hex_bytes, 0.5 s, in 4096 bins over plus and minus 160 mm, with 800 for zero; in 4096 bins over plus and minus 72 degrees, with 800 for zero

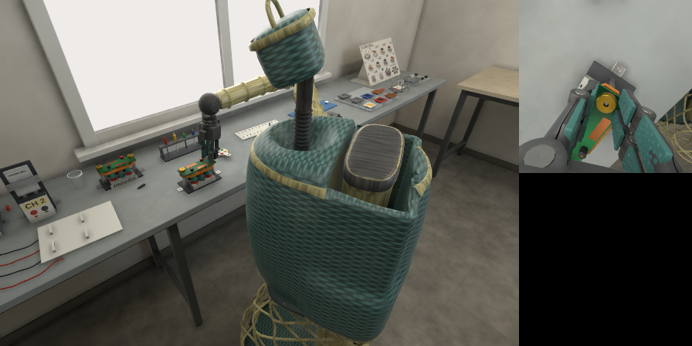R -236 675 1106, -12 99 -2, 82 9 -57, 29. Base. Camera 1637, -2 58 82, 100 3 0

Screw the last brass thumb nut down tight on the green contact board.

8028088078027FE34CBCF800800800
